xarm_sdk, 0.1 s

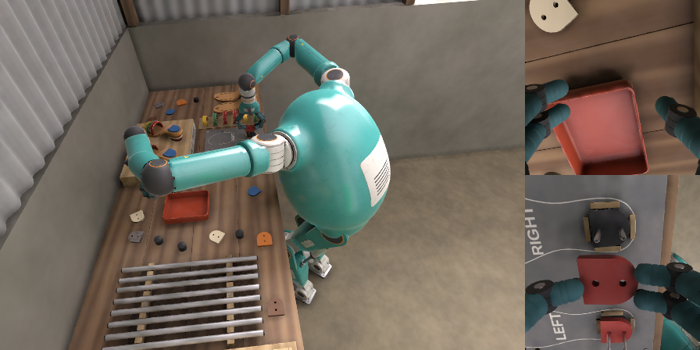R 409 -99 79, -1 0 -100, -76 -65 1, 38, tips 0 -31 131, 12 24 130, -12 24 130. L 474 411 103, -2 1 -100, 41 -91 -2, 74, tips 0 46 146, 12 -45 147, -12 -45 146. Base. Camera -348 818 956, 43 -56 -71, -82 -58 -4
right.set_servo_cartesian([409.2, -98.6, 78.8, 179.5, 0.1, -49.5])
right.set_gripper_position(258)
right.move_thumb(0.0, -31.2, 131.1)
right.move_index(11.5, 24.3, 130.4)
right.move_middle(-11.5, 23.9, 130.3)
left.set_servo_cartesian([473.5, 411.0, 103.0, -179.1, 1.1, 24.5])
left.set_gripper_position(502)
left.move_thumb(0.0, 46.3, 145.6)
left.move_index(11.5, -45.4, 146.7)
left.move_middle(-11.5, -45.1, 146.4)
base.move(0.0, 0.0, 0.0)

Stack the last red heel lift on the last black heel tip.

right.set_servo_cartesian([409.5, -98.6, 78.8, 179.5, 0.1, -49.5])
right.set_gripper_position(160)
right.move_thumb(0.0, -21.8, 126.7)
right.move_index(11.5, 17.4, 127.8)
right.move_middle(-11.5, 17.1, 127.3)
left.set_servo_cartesian([492.5, 469.5, 101.0, -178.6, 0.2, 48.0])
left.set_gripper_position(501)
left.move_thumb(0.0, 46.5, 145.6)
left.move_index(11.5, -45.1, 146.6)
left.move_middle(-11.5, -44.9, 146.5)
base.move(-0.1, 0.2, 0.0)
